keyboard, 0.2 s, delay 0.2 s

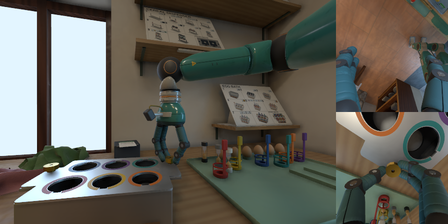R 7 122 382, 1 100 0, -72 0 69, 21, tips 0 -19 146, 12 19 146, -12 20 147. L -429 -9 -330, 0 100 0, 70 0 72, 126, tips 0 75 145, 12 -74 147, -12 -74 147. Base. Head -46 0. Camera 233, 0 0 100, 100 0 0

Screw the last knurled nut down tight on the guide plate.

R> a1 e24 x15 thumb 0 -2 1 index 0 1 0 middle 0 2 0
